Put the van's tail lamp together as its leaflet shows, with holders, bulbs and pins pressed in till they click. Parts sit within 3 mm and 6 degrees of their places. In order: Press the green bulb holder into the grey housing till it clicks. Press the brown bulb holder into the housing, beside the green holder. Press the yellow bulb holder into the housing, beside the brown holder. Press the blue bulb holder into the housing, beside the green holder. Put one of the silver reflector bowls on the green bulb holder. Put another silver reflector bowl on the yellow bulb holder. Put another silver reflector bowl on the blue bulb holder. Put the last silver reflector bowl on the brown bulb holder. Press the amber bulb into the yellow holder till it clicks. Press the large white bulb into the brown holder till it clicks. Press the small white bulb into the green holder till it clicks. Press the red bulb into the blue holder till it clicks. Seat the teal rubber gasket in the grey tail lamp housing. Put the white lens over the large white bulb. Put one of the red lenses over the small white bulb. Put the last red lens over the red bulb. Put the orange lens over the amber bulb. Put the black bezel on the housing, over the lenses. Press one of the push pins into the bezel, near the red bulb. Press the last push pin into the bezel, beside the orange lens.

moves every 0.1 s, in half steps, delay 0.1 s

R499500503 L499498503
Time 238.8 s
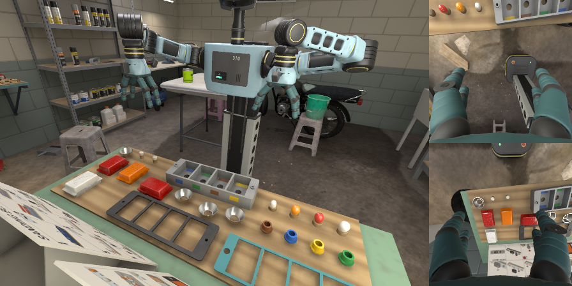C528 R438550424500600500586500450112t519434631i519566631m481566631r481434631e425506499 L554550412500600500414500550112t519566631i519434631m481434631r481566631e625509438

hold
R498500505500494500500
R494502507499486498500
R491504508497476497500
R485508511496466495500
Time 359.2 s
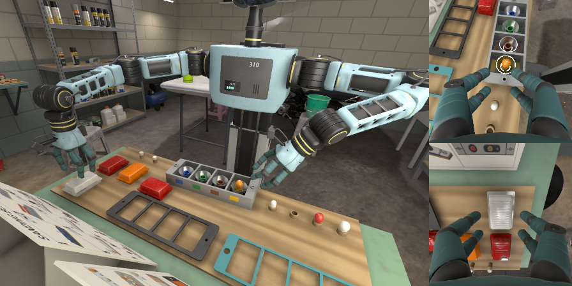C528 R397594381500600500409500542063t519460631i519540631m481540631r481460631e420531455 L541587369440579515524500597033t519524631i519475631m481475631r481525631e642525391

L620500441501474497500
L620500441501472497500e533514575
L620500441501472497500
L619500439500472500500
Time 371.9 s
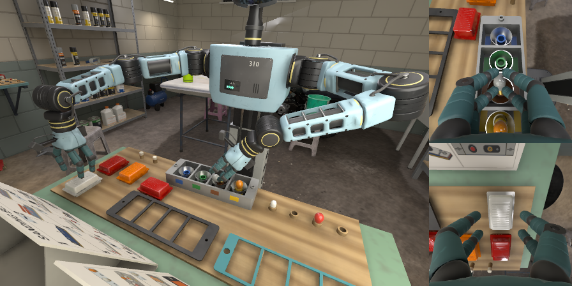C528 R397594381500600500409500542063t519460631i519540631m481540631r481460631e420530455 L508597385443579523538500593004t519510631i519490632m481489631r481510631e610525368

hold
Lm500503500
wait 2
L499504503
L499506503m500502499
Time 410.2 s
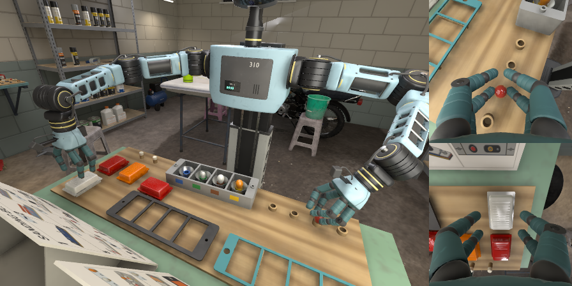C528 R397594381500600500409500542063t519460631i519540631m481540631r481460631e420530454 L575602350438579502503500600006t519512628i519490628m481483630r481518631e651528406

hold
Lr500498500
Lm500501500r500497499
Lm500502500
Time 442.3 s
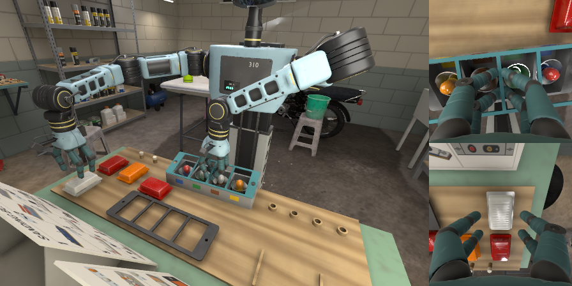C528 R397594381500600500409500542063t519460631i519540631m481540631r481460631e420530455 L503599387491600498412493547001t519507631i519490631m481499627r481509632e572506369

L504500503500498500500
hold
Lt500493497i500510496m500504499r500489495
Lt500498499i500503499m500501500r500496499
Lt500501500i500499500m500499500r500501500
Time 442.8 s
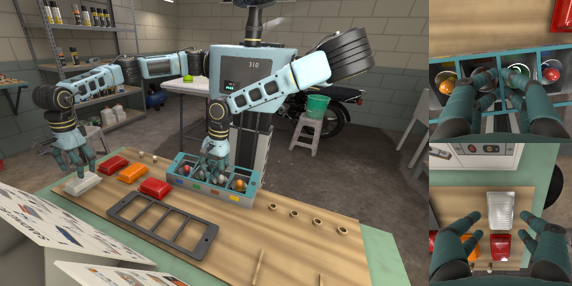C528 R397594381500600500409500542063t519460631i519540631m481540631r481460631e420530455 L503599387491600498412493547001t519508631i519490631m481499628r481509632e572506369

Lt500503500i500497500m500498500r500503500
hold
hold
Lt500503500i500498500m500497500r500503500
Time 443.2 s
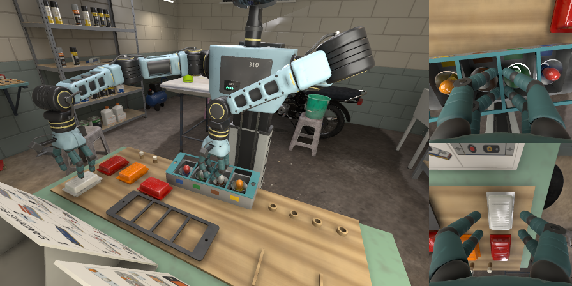C528 R397594381500600500409500542063t519460631i519540631m481540631r481460631e420530455 L503599387492600498412493547007t519511631i519488631m481497628r481512633e572506369

Li500499500
hold
hold
Lt500504500i500497500m500495501r500505499
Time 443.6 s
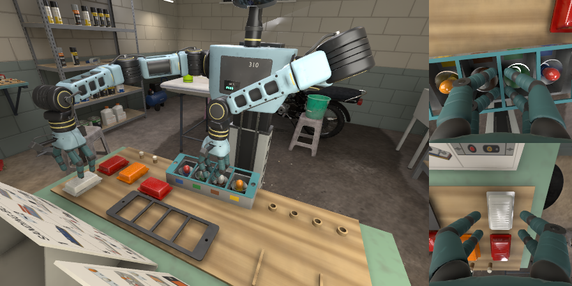C528 R397594381500600500409500542063t519460631i519540631m481540631r481460631e420530455 L503599387491600498412493547011t519513631i519486631m481494628r481515633e572506369

Lm500493502r500503499
Lm500492502
Lm500494502r500500499
Lm500496501r500499499
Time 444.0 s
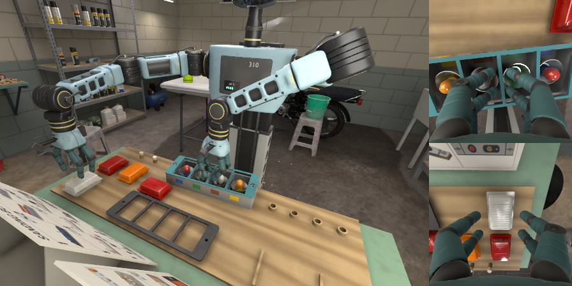C528 R397594381500600500409500542063t519460631i519540631m481540631r481460631e420530455 L503599387491600498412493547017t519517631i519484631m481487630r481518632e572506369

Lm500497501
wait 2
L504500503503498496500
L504500505507494492500
L503498505511492490500
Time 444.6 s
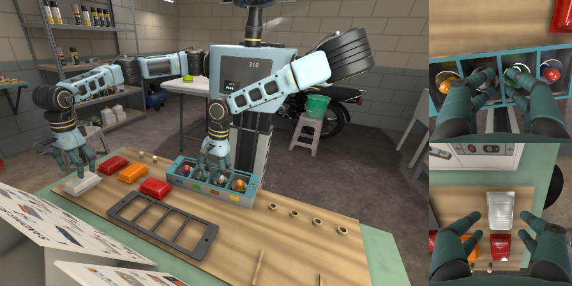C528 R397594381500600500409500542063t519460631i519540631m481540631r481460631e420530455 L503599387492600498412494546017t519517631i519484631m481484631r481517631e572506369

L503498505511492490500
L503498505510492489500
L503500507510492489500
L503500507512492488500
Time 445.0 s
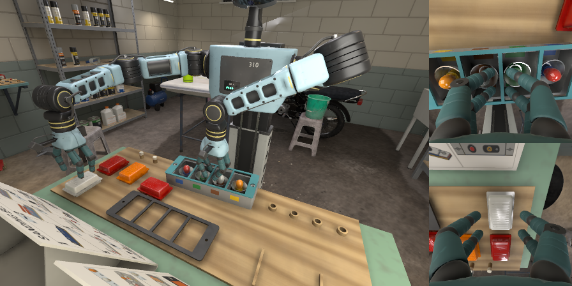C528 R397594381500600500409500542063t519460631i519540631m481540631r481460631e420530455 L504599388498600504409496542017t519517631i519484631m481484631r481517631e570508369

L503500507511492490500
L503498505507494492500
hold
hold
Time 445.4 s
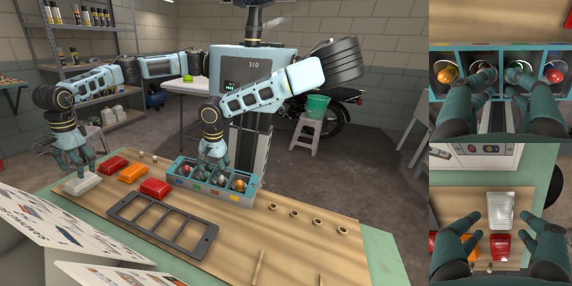C528 R397594381500600500409500542063t519460631i519540631m481540631r481460631e420530455 L504599389504599510407500538017t519517631i519484631m481484631r481517631e569510369

Li500499500
hold
Lt500494500i500504500m500505500r500495500
hold
Lt500494500i500504500m500505500r500495500
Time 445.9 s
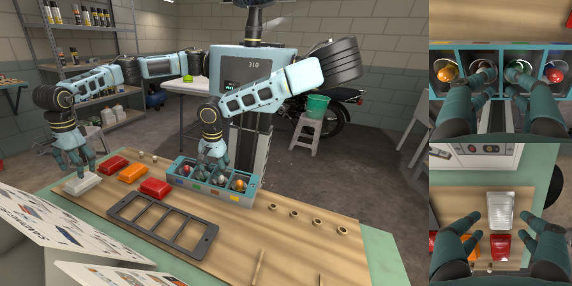C528 R397594381500600500409500542063t519460631i519540631m481540631r481460631e420530455 L504599389505599511407500537015t519516631i519485631m481484631r481516631e568510369

Lt500494500i500504500m500505500r500495500
Lt500494500i500504500m500505500r500495500
Lt500494499i500504500m500505500r500495500
Lt500500499i500499500m500505500r500495500
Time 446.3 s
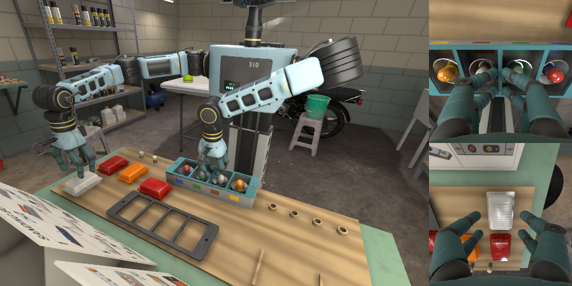C528 R397594381500600500409500542063t519460631i519540631m481540631r481460631e420530455 L504599389505599511407500537003t519509632i519489631m481491631r481509631e568510369

Lt500496498i500504498m500504498r500497499
Lt500492497i500509496m500508496r500494497
Lr500494496
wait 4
L504500503
L504500503500502500500
hold
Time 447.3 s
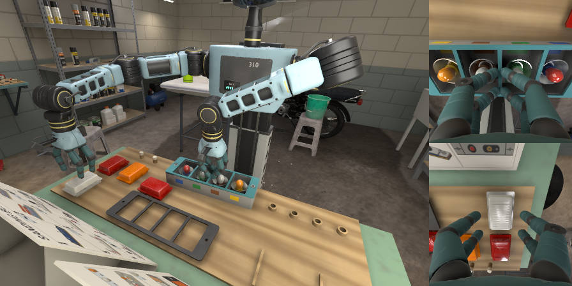C528 R397594381500600500409500542063t519460631i519540631m481540631r481460631e420530455 L504599389505599511407500537001t519508632i519490631m481493631r481506630e568510369

L504500505
hold
hold
hold
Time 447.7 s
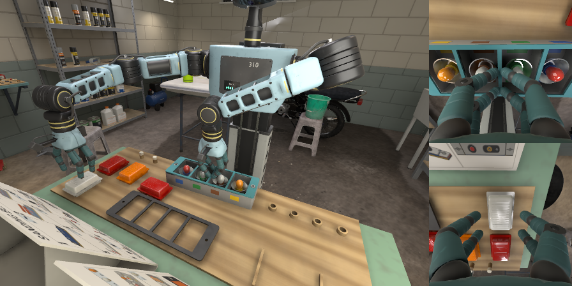C528 R397594381500600500409500542063t519460631i519540631m481540631r481460631e420530455 L504599390505599511408500538001t519507632i519490631m481494631r481506630e568510369

hold
L503500501
hold
L501500502
hold
L503502501
L503502501
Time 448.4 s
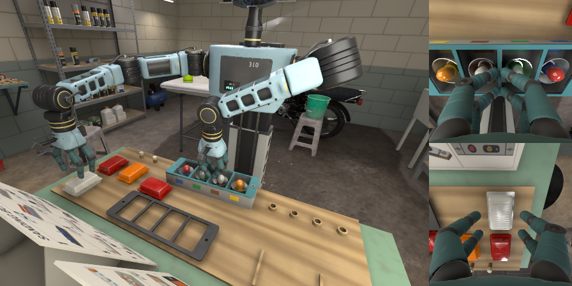C528 R397594381500600500409500542063t519460631i519540631m481540631r481460631e420530455 L504599390505599511408501538001t519507632i519490631m481494630r481506630e568510369

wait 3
Lt500497499i500504499m500503499r500497499
Lt500499500i500499500m500499500r500499500
Lt500502500i500498500m500498500r500502500
Lt500504500i500496500m500496500r500504500
Lt500507499i500495499m500495500r500504500
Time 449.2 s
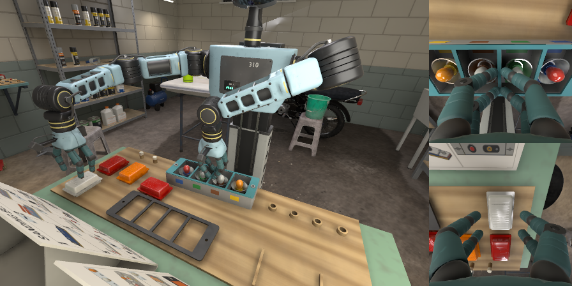C528 R397594381500600500409500542063t519460631i519540631m481540631r481460631e420530455 L504599390505599511408500538004t519508632i519488631m481493631r481507630e568510369

Lm500495500r500504500
Lt500503500i500501500r500503501
Lr500503501
Lt500499500m500499501
